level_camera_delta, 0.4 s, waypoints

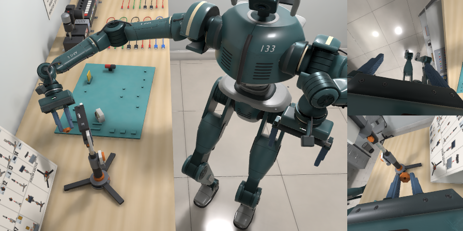R -381 855 784, 36 59 -73, -93 17 -32, 26. L 312 672 531, 0 100 0, -85 0 53, 110. Base. Camera 1025, 0 71 70, 100 0 0

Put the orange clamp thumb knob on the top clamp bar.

R511427367483482519474 L500500500 B500500500
